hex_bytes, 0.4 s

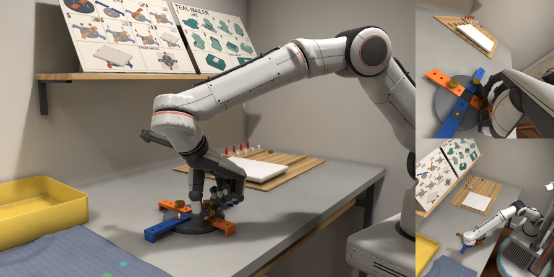R 9 331 775, 0 100 0, 67 0 74, 14, tips 18 41 154, 33 89 156, 9 63 98, -14 59 88, -30 58 80. Base. Camera 358, 0 18 98, 100 0 0

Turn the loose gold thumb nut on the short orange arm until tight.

800800800800800800FFF81087B7EE7F37887E3800800800800800800800800800800800800
